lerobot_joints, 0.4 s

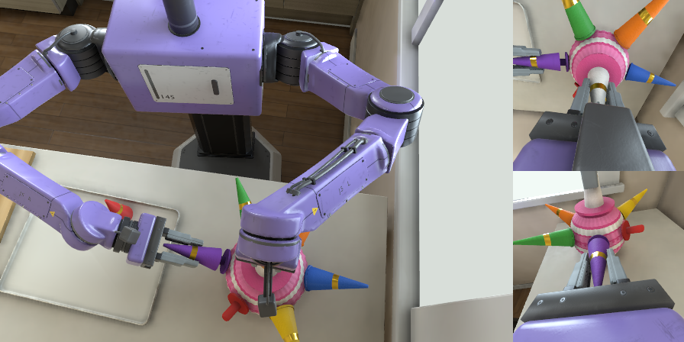R joints 98 44 82 107 133 29 -61, 505 47 135, 14 92 -36, 99 -12 6, 32. L joints 120 39 85 83 -20 -133 -95, 526 196 217, 2 0 -100, 17 99 0, 33. Torso joints 667. Base. Camera 642 190 927, -38 -3 -93, -5 100 -1
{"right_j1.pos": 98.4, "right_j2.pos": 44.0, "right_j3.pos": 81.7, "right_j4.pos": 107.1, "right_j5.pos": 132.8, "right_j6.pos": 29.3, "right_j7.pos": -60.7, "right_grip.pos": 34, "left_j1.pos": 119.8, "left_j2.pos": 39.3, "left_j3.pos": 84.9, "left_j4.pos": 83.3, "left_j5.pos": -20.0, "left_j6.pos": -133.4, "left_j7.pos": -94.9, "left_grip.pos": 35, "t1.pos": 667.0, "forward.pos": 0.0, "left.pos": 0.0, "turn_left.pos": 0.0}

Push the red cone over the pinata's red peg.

{"right_j1.pos": 98.0, "right_j2.pos": 40.0, "right_j3.pos": 81.2, "right_j4.pos": 104.9, "right_j5.pos": 132.3, "right_j6.pos": 27.2, "right_j7.pos": -59.0, "right_grip.pos": 29, "left_j1.pos": 119.1, "left_j2.pos": 39.5, "left_j3.pos": 84.6, "left_j4.pos": 83.7, "left_j5.pos": -20.3, "left_j6.pos": -133.2, "left_j7.pos": -95.1, "left_grip.pos": 25, "t1.pos": 666.5, "forward.pos": 0.0, "left.pos": 0.0, "turn_left.pos": 0.0}
